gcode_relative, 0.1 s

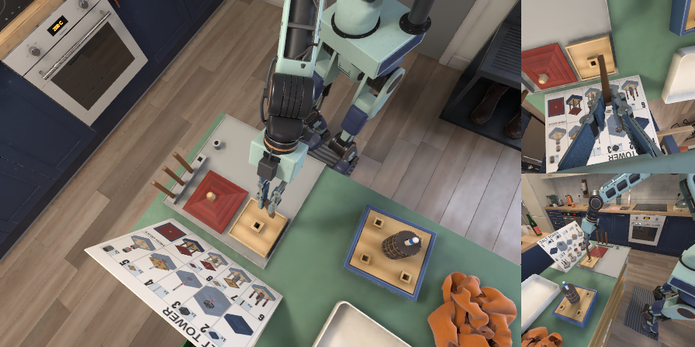R 620 296 238, 42 15 -90, -36 93 -1, 12. Base. Camera 679 473 879, -13 -35 -93, -78 62 -13

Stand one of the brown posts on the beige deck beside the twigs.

G91 G1 X-4.6 Y22.3 Z0.3 A-0.3 B0.3 C0.8 S0.1
